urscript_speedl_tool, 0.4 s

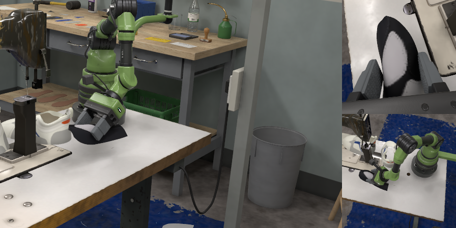R -178 532 1442, -48 66 -58, -77 0 64, 56. Camera 1389, 3 31 95, 100 -8 0

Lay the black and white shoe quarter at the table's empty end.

speedl(in_tool([-0.157, 0.025, -0.174, 0.16, -0.08, -0.15]), a=5)
rq_move(103)
